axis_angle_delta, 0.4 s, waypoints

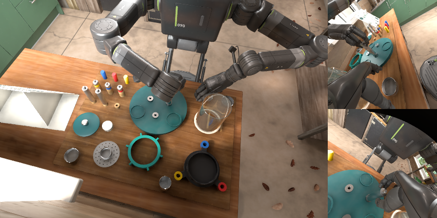R 435 -27 131, -1 0 -100, -99 11 1, 28, tips 15 25 125, 24 68 125, 6 68 125, -10 40 66, -22 39 59. L 356 146 63, 0 0 -100, -39 92 0, 96, tips 15 12 123, 21 -106 124, 4 -106 125, -13 -107 122, -28 -104 102. Base. Camera 828 25 755, -44 -8 -89, -21 98 1

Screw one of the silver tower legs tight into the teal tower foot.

right position: 0.1 0.0 -0.1; rotation: -0.02 -0.03 -1.00 17.5; gripper: 0.4; thumb: 0.0 0.8 0.0; index: 0.0 -0.9 0.0; middle: 0.0 -0.7 0.0; ring: 0.0 0.0 0.0; little: 0.0 0.0 0.0
left position: 0.0 0.1 0.0
base: 0.0 0.0 0.0
